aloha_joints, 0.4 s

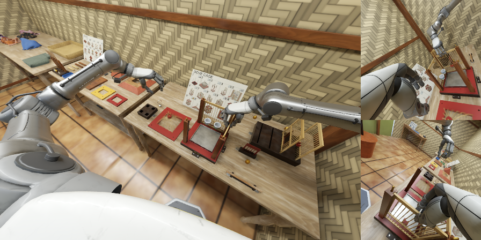R joints 73 59 -78 117 90 -46 -8, 567 -97 247, -4 -5 -100, 17 98 -6, 2, tips 17 41 135, 25 59 136, 6 58 134, -11 80 132. L joints 31 70 -18 105 112 -58 -41, 620 327 327, 15 -31 -94, -40 85 -35, 44, tips 14 -20 134, 25 -81 136, 6 -81 135, -11 -82 131. Torso joints 821. Base. Camera 129 25 735, 61 20 -77, 31 -95 0
[0.534, 1.223, -0.318, 1.827, 1.959, -1.013, -0.709, 0.43, 0.014, -0.020, 0.134, 0.025, -0.081, 0.136, 0.006, -0.081, 0.135, -0.011, -0.082, 0.131, 1.269, 1.023, -1.369, 2.051, 1.563, -0.805, -0.148, 0.02, 0.017, 0.041, 0.135, 0.025, 0.059, 0.136, 0.006, 0.058, 0.134, -0.011, 0.080, 0.132, 0.821, 0.000, 0.000, 0.000]

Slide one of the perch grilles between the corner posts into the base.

[0.534, 1.224, -0.318, 1.828, 1.959, -1.013, -0.709, 0.43, 0.014, -0.021, 0.134, 0.025, -0.080, 0.135, 0.006, -0.081, 0.136, -0.011, -0.082, 0.131, 1.266, 1.024, -1.370, 2.052, 1.561, -0.804, -0.148, 0.06, 0.017, 0.038, 0.135, 0.025, 0.063, 0.136, 0.005, 0.061, 0.134, -0.011, 0.083, 0.132, 0.821, 0.000, 0.000, 0.000]
